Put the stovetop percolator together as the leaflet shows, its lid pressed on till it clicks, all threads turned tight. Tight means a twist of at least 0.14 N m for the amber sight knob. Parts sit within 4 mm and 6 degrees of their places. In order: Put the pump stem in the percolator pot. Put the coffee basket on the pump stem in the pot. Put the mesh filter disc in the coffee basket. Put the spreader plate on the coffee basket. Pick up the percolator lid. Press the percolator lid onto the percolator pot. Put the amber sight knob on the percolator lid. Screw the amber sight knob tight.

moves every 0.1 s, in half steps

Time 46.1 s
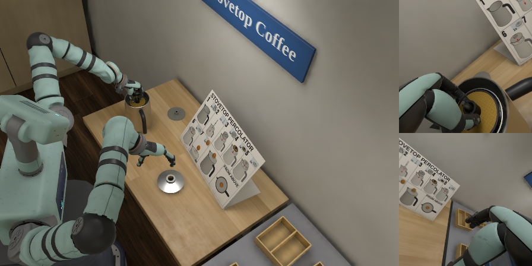C551 R479740415500600500599500512081t513490603i518589604m503590605e451696336 L447809550510598486417500444010t513476604i513445605m505462553e365723530

hold
hold
L499514498
L499532498
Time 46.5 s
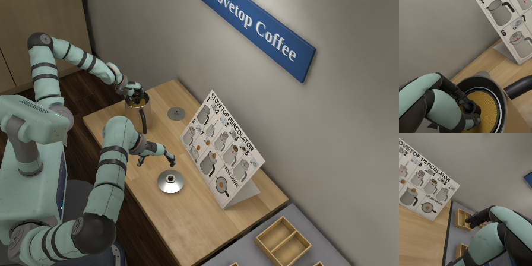C551 R479740415500600500599500512081t513490603i518589604m503590605e451696336 L447811550510598486417500444010t513476604i513445605m505462553e366724531

L499534498
L498530496
L497522497
L497514499
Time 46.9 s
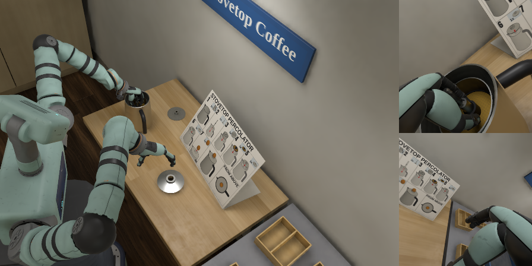C551 R479740415500600500599500512081t513490603i518589604m503590605e451696336 L447819550510598486417500444010t513476604i513445605m505462553e368728533

L497506499
L498498496
hold
hold
Lt500494499i501505499
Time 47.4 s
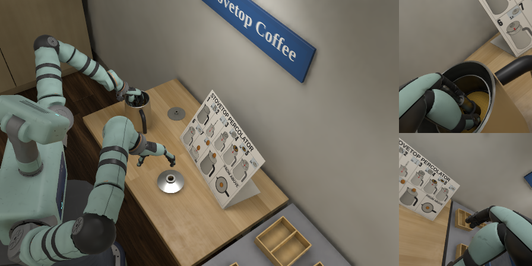C551 R479740415500600500599500512081t513490603i518589604m503590605e451696336 L447820550510598486417500444010t513476604i513445605m505462553e369728534

Lt500498500i500502500
Lt500501500i500499500
Lt500501500i500499500
Lt500502500i500498500
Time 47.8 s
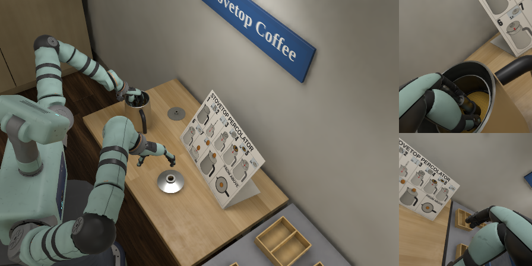C551 R479740415500600500599500512081t513490603i518589604m503590605e451696336 L447820550510598486417500444012t513478605i513444605m505462553e369728534

Lt500502500i500498500
Lt500503500i500498500
Lt500503500i500498500m500501503
Li500498500m500500505
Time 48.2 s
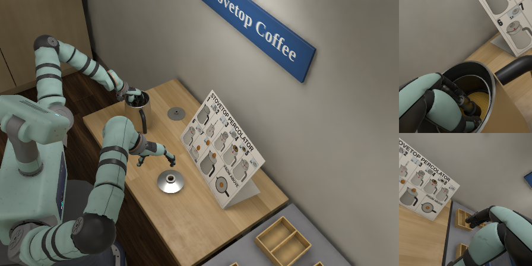C551 R479740415500600500599500512081t513490603i518589604m503590605e451696336 L447820550510598486417500444016t513480605i513441605m505462553e369728534

Lm500500505
L499494498i500499500m500500505
L499482498m500500502
L499468498m500500502
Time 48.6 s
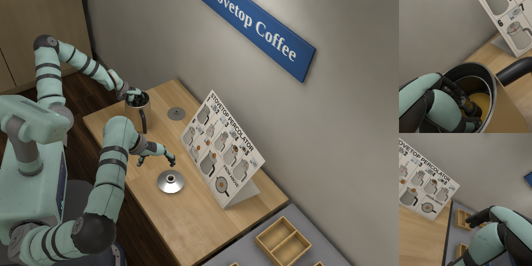C551 R479740415500600500599500512081t513490603i518589604m503590605e451696336 L447819550510598486417500444018t513481605i513440605m505463559e368727533

L497454497m500500502e483484488
L497444497
L498438496
L499438498m500500501
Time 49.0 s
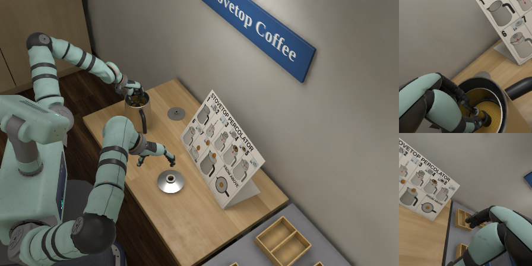C551 R479740415500600500599500512081t513490603i518589604m503590605e451696336 L447807550510599486417500444018t513482605i513440605m505463561e364723530

L499448498
L499464498m500500501
L499480498
hold
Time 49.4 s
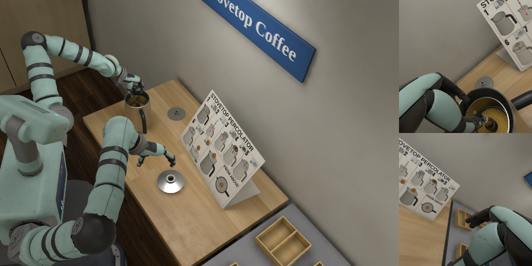C551 R479740415500600500599500512081t513490603i518589604m503590605e451696336 L447800550510598486417500444018t513482605i513440605m505463562e361720527

hold
hold
Lt500503501i500496501m500500504
Lt500512501i502489501m499499516
Lt500521501i504479501m498477537
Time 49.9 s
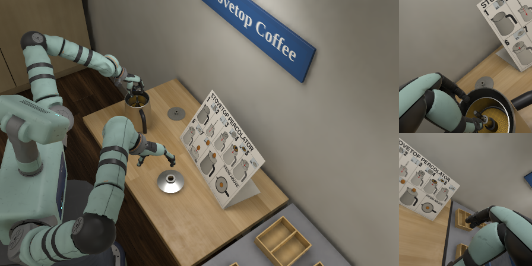C551 R479740415500600500599500512081t513490603i518589604m503590605e451696336 L447800550510598486417500444023t512485605i513435606m505464568e361720527

Lt500524498i504476498m500454537
Lt500518497i505484498m501455524
Li504492498m502468507
Lm501485500
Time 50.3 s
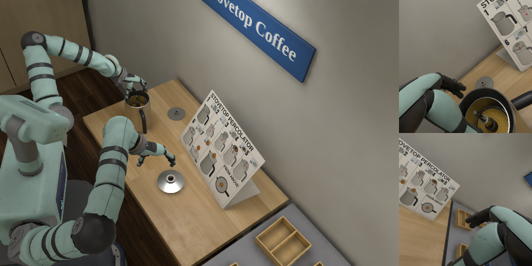C551 R479740415500600500599500512081t513490603i518589604m503590605e451696336 L447800550510598486417500444081t512509604i519412605m505417606e361720527

hold
L499492498t500497501i501502501m500502500
L504478498500498500500t500491501i500508501m500510500
L512466501501494502500t500489501i500512501m500512500
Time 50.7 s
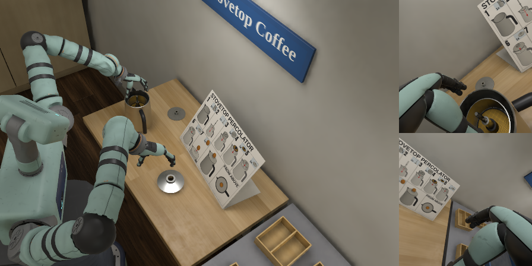C551 R479740415500600500599500512081t513490603i518589604m503590605e451696336 L448798550510598486418500443079t512507604i520414605m505416606e361720527

L531468510503492503500t500488500i500512500m500511500
L551482516505490502500t500489500i500510500m500512500
L570504523505488502500t500488500i500511500m500512500
L581520529505486502500t500487500i500511500m500512500
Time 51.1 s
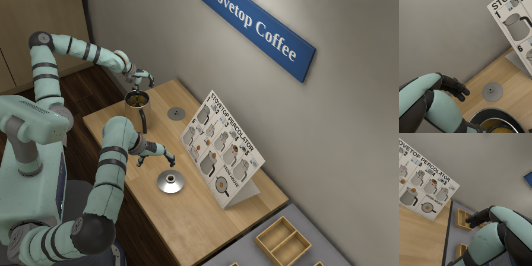C551 R479740415500600500599500512081t513490603i518589604m503590605e451696336 L459795554508599489422500437050t512492605i520429606m505431605e369723532

L586530529505484502500t500488500i500511500m500505500
L582534526506484504500t500497500i500505500m500505500
L579542523506486504500t500497500i500505500m500504500
L574550523507486501500m500502499
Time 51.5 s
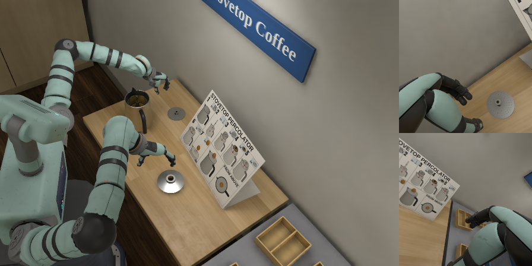C551 R479740415500600500599500512081t513490603i518589604m503590605e451696336 L477804560506600492430499429032t512484605i520439606m505439605e387737539

L565562521508484503500t501490498i500506499m500505499e585564507
L556572516506484504500t500499500i500501500m500501500e583560499
L545580512506486504500t501500500i500499500
L533586509506486504500t500502500
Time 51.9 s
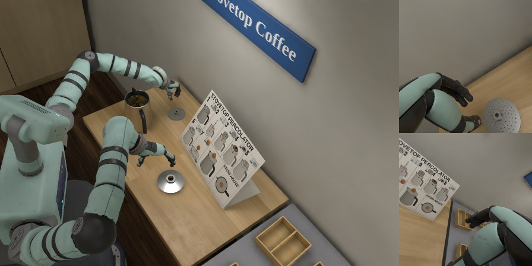C551 R479740415500600500599500512081t513490603i518589604m503590605e451696336 L490820565503600496439499421025t513480604i520442605m505441605e404750539

L520582504505486502500t500501500
L510574502505488502500
L504556500505490502500
L501536497
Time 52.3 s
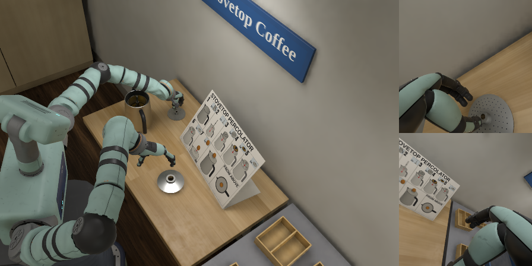C551 R479740415500600500599500512081t513490603i518589604m503590605e451696336 L493837566500600499446499416027t513480604i520441605m505441605e413761536

L498518496503498501500
hold
hold
hold
hold
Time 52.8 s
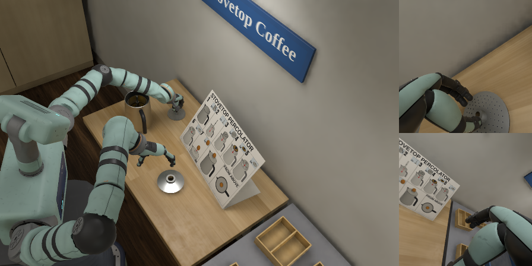C551 R479740415500600500599500512081t513490603i518589604m503590605e451696336 L493839566500600500447500415027t513480604i520441605m505441605e414763536

L496510500
L495524503
L496526500
L497520499
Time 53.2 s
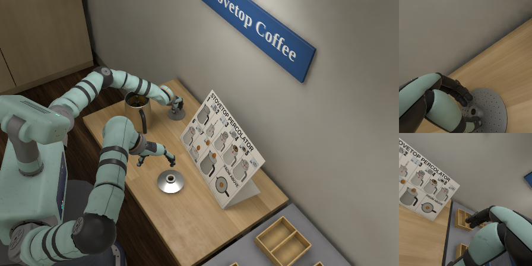C551 R479740415500600500599500512081t513490603i518589604m503590605e451696336 L493844567500600500447500415027t513480604i520441605m505441605e415765535

L497508499
hold
hold
Lt500498500i500503500m500503500
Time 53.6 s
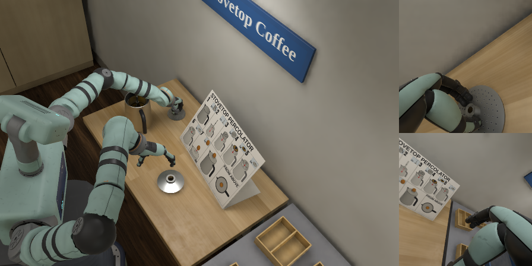C551 R479740415500600500599500512081t513490603i518589604m503590605e451696336 L493846567500600500447500415027t513480604i520441605m505441605e415766535

Lt500496500i500505500m500505500
Lt500496500i500505500m500505500
Lt500499500i500506500m500505500
Lt500501500i500506500m500505500
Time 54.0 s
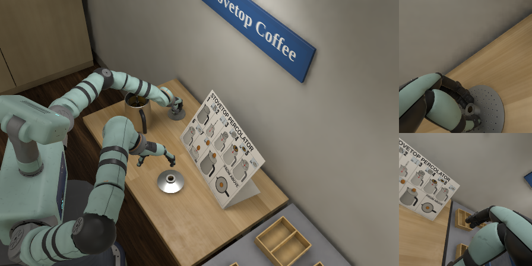C551 R479740415500600500599500512081t513490603i518589604m503590605e451696336 L493845567500600500447500415019t513478604i520447606m505447605e415766535

Li500506500m500505500
Li500506500m500505500
Li500506500m500505500
Li500502500m500505500
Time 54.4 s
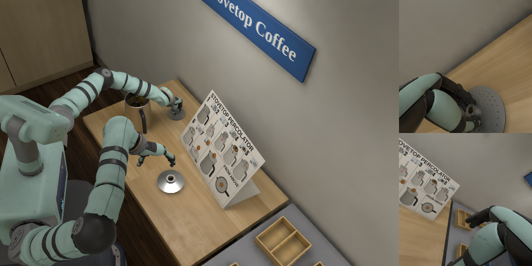C551 R479740415500600500599500512081t513490603i518589604m503590605e451696336 L493845567500600500447500415014t513480604i520453606m505453605e415766535

Li500500499m500505500
Lt500495499i499503499m500501499
Lt501491498i499506498m500501498
Lt501487497i499507498m500503497
Lt501488498
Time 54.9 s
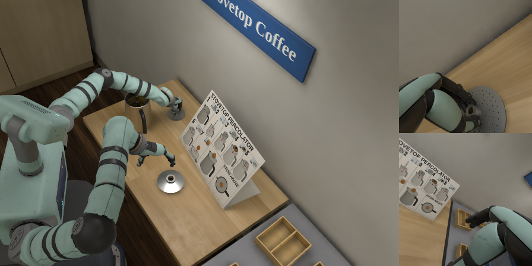C551 R479740415500600500599500512081t513490603i518589604m503590605e451696336 L493846567500600500447500415012t513479604i520454606m506455604e415766535

Lt501491498i499505498m500502499
hold
Lt501492498
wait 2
L498476496
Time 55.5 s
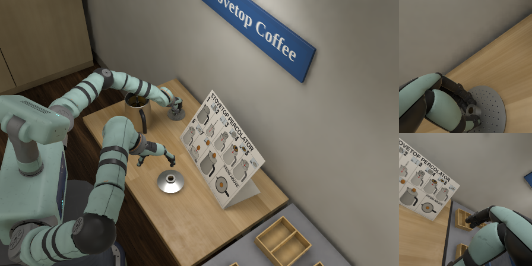C551 R479740415500600500599500512081t513490603i518589604m503590605e451696336 L493845567500600500447500415011t513478604i521454605m506455604e415766535

L498450496
L497424499
L497406497
L493394494t502490498i498506498e479440507
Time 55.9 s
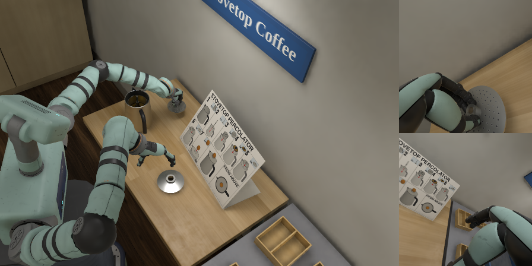C551 R479740415500600500599500512081t513490603i518589604m503590605e451696336 L493828567500600500447500415011t512478604i521454605m506455604e411758537

L486388493t502489498i498507498e475442507
L475388489t502488497m499503499e462444509
L462394484i498508497
L446404479
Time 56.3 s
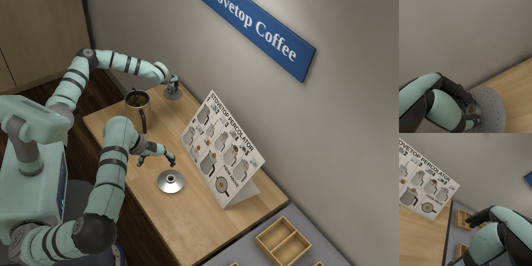C551 R479740415500600500599500512081t513490603i518589604m503590605e451696336 L486805564501600501447501415011t513477604i521453606m505455605e402745539

L430416473
L417434468
L405452462
L400466460
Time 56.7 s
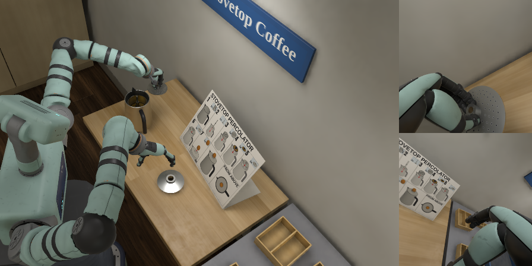C551 R479740415500600500599500512081t513490603i518589604m503590605e451696336 L467793557501600501447501415011t513477604i520453606m505455605e384733538

L398476461
L409494465
L425514471
L451528481
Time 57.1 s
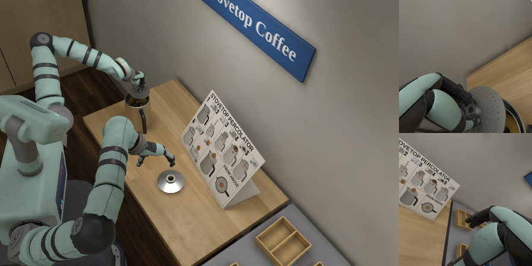C551 R479740415500600500599500512081t513490603i518589604m503590605e451696336 L450794550501600501447501415011t513477604i520453606m505455605e367723531

L477532489
L491520495
hold
hold
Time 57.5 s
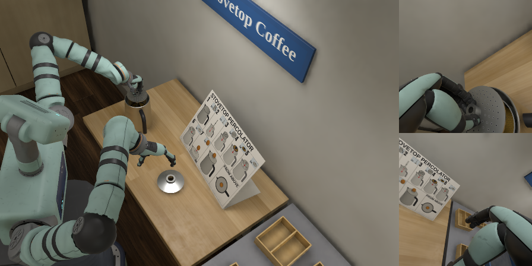C551 R479740415500600500599500512081t513490603i518589604m503590605e451696336 L448798550500600500447500415011t513477604i520453606m505455605e367723531

hold
hold
L496498500498500496500
L493500503499500494500
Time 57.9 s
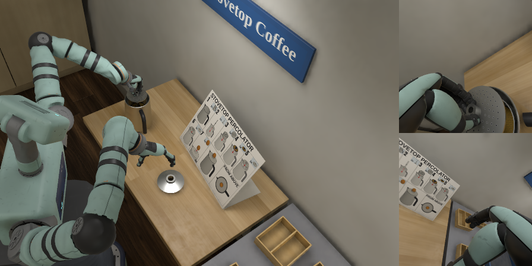C551 R479740415500600500599500512081t513490603i518589604m503590605e451696336 L448798550502600499447500415011t513477604i520453606m505455605e366723531

L493502503500500496500i498509496m500502499
L496504502
L497506499
L498506496
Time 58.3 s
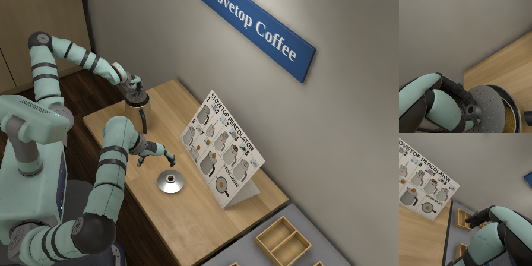C551 R479740415500600500599500512081t513490603i518589604m503590605e451696336 L447800551503600499447501415011t512477604i521454605m505455605e366723530

L498506496
L499506498
L499502498
hold
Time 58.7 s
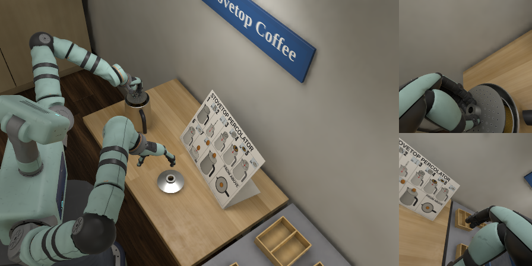C551 R479740415500600500599500512081t513490603i518589604m503590605e451696336 L447802551503600499447501415011t512477604i521454605m505455605e367723531

hold
L498510496
L498524496
L497524499
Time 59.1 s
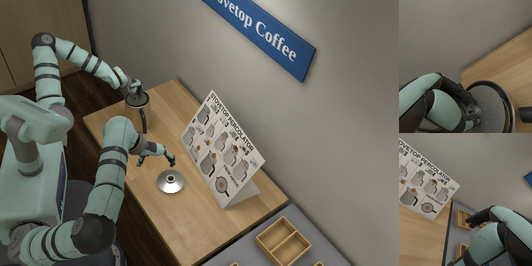C551 R479740415500600500599500512081t513490603i518589604m503590605e451696336 L447805551503600499447501415011t512477604i521454605m505455605e368724532

L497520499
L499514498
L498510496
L497504497
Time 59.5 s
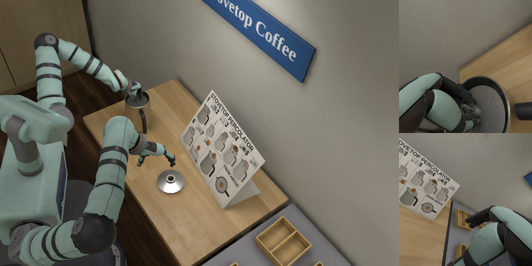C551 R479740415500600500599500512081t513490603i518589604m503590605e451696336 L447809551503600499447501415011t512477604i521454605m505455605e370725533

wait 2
Lt502492499i498507498m500501500
L499496498t501497499i499502499
Lt500501500i500499500m500499500
Lt500501500i500499500m500499500
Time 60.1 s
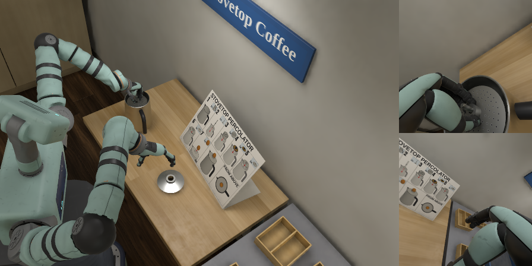C551 R479740415500600500599500512081t513490603i518589604m503590605e451696336 L447809551503600499447501415014t512479604i521452606m505454605e370725533

Lt500501500i500498500m500498500
Lt500502500i500498500m500497500
Lt500505500i500493500m500492500
Lt500507500i500488500m500487500
Lt501504500i499490500
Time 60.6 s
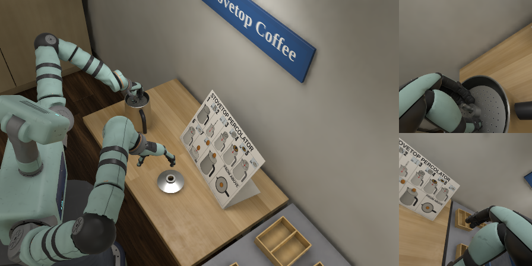C551 R479740415500600500599500512081t513490603i518589604m503590605e451696336 L447809551503600499447501415025t512483604i521445606m505446605e370725533

Lt501500500
Lt500497500
Lt500497500
hold
hold
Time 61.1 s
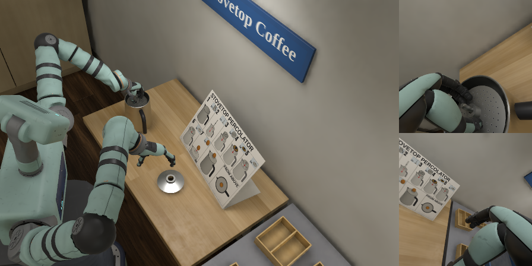C551 R479740415500600500599500512081t513490603i518589604m503590605e451696336 L447809551503600499447501415030t513482604i520440606m505440605e370725533

L499478498
L499458498e481496493
L498442496
L500434491499502498500t500503500i500497500m500497500
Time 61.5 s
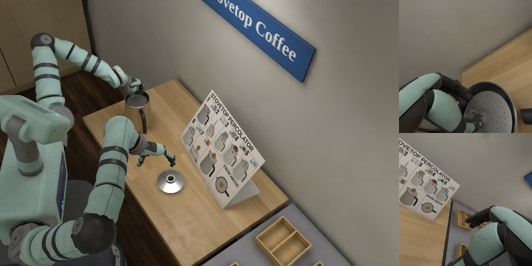C551 R479740415500600500599500512081t513490603i518589604m503590605e451696336 L447802551503600499447501415030t513482604i520439606m505440605e366724531

L508442474500504500500t500508500i500492500m500492500
L519458456500506500500t500509500i500491500m500491500
L533482434500508500500
L541504417501510502500
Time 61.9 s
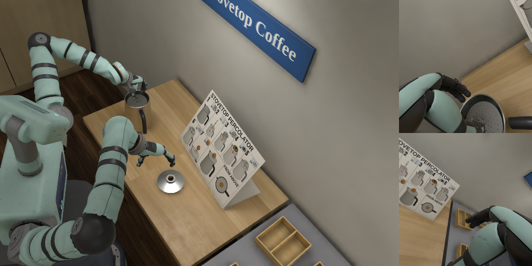C551 R479740415500600500599500512081t513490603i518589604m503590605e451696336 L452793541503600499443501418046t513490604i520431606m505431605e367724531

L543518412500512500500
L545522411500512500500
L544524409500510500500
L541524408500510500500
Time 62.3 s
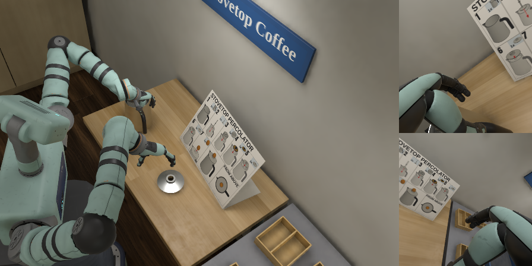C551 R479740415500600500599500512081t513490603i518589604m503590605e451696336 L462799522502600500437501423048t513491604i520430606m505430605e383732537

L542524410500512500500
L544524409500512500500e597550506
L544526409500510500500
L542526410500510500500
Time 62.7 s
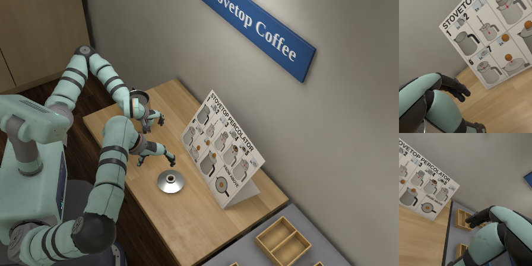C551 R479740415500600500599500512081t513490603i518589604m503590605e451695336 L472805502502600500431501428048t513491604i520430606m505430605e404743538

L542526410500512500500
L542526410500512500500
L541532413500510500500
L540538415500510500500
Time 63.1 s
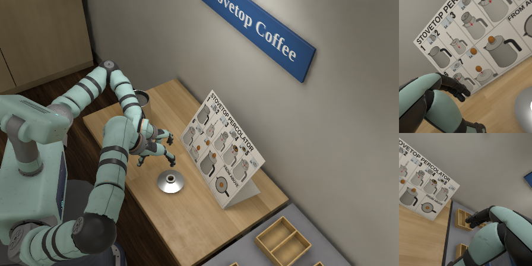C551 R479740415500600500599500512081t513490603i518589604m503590605e451695336 L482812483501600500425501434049t513491604i520430606m505430605e426755530

L535550422500512500500
L532560430499512498500
L524568447499510498500
L515570465499508498500e522550470
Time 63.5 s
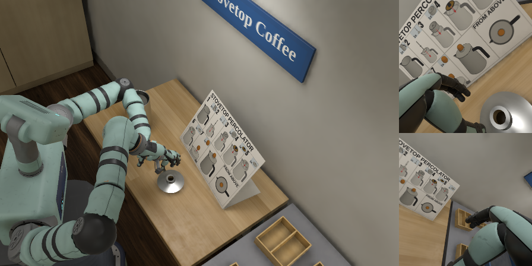C551 R479740415500600500599500512081t513490603i518589604m503590605e451695337 L489825468500600500420500440049t513491604i520430606m505430605e438767520

L507558481499508498500
L501540493500506500500
L497520499
hold
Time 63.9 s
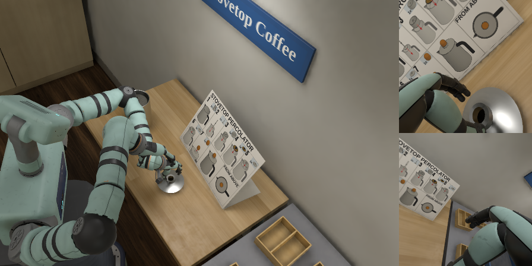C551 R479740415500600500599500512081t513490603i518589604m503590605e451695336 L490835465500600500417500444049t513491604i520430606m505430605e439773517

hold
hold
L498512501
L496526502
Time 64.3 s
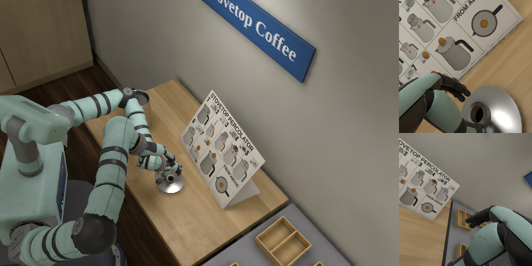C551 R479740415500600500599500512081t513490603i518589604m503590605e451695336 L490838465500600500417500444049t513491604i520430606m505430605e439774517

L496526502
L496520502
L497510499
hold
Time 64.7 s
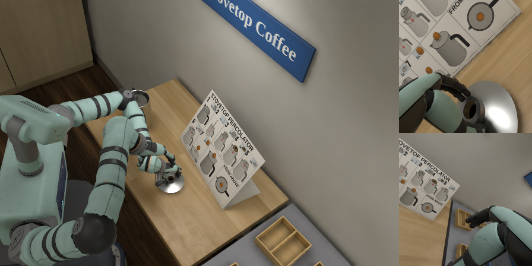C551 R479740415500600500599500512081t513490603i518589604m503590605e451695336 L490842466500600500417500444049t513491604i520430606m505430605e438777517

hold
Lt500496500i500502500m500503500
Lt500494500i500504500m500505500
Lm500505500
Lt500495500i500505500m500505500
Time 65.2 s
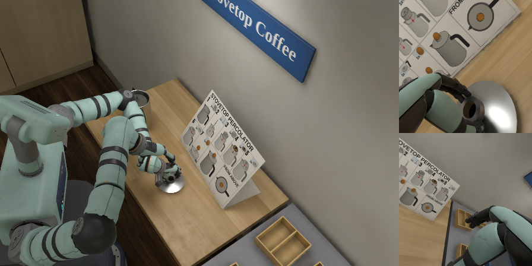C551 R479740415500600500599500512081t513490603i518589604m503590605e451695336 L490842466500600500417500444041t513487604i520434606m505434605e438777517

Lt500501500i500505500m500505500
Lt500501500i500506500m500505500
Li500506500m500505500
Li500507500m500505500
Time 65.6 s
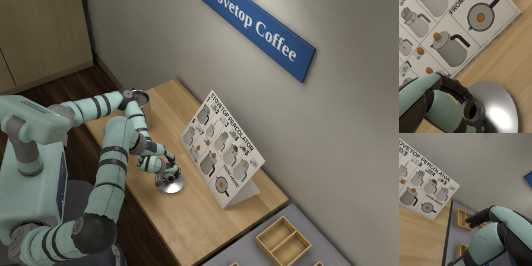C551 R479740415500600500599500512081t513490603i518589604m503590605e451695336 L490842466501600500417501444037t513489605i520440606m505438605e438777517

L497500499i500507500m500505500
Li500502499m500506500
Lm500506500
Lm500506499
Lm500506499
Lm500507499
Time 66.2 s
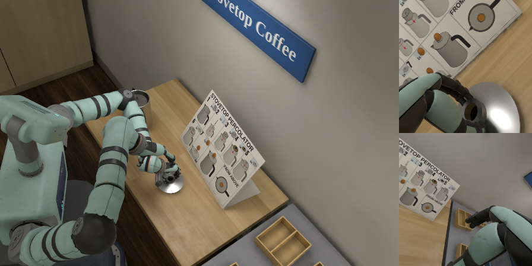C551 R479740415500600500599500512081t513490603i518589604m503590605e451695336 L490842466501600500417501444036t513491605i520442605m505442606e438777517

hold
hold
Li500499500m500507499
hold
hold
Lm500507499
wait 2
Lm500508499
hold
Lt500497500
Lt500497500m499508499
hold
Lt500497500m499509499
Lm500509498
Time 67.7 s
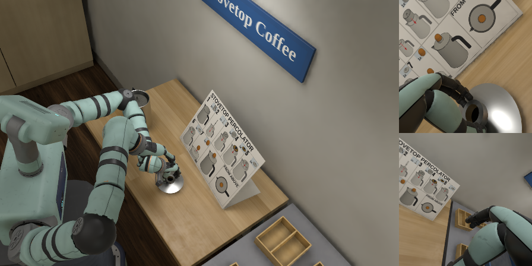C551 R479740415500600500599500512081t513490603i518589604m503590605e451695336 L491841466501600501417502444036t513493605i520441605m505446607e438776517

Lt500494500i500501500m500506498
Lt500486499i499504499m500508496
Lt501478497i499507498m499511495
Lt501477496i499508498m499513494
Lt501477496
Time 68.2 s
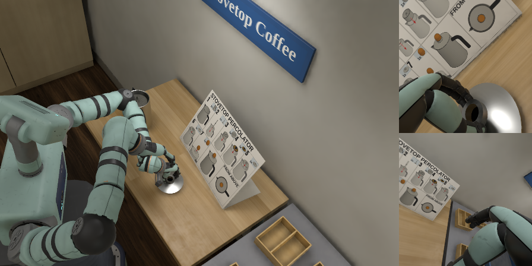C551 R479740415500600500599500512081t513490603i518589604m503590605e451695336 L490841466501600500417501444032t513490605i520445604m505446606e438777517

Lm499514495
Lm499513495
hold
L497500499
L497488499
L497470499
L497450499t500482497i499505499m500512495
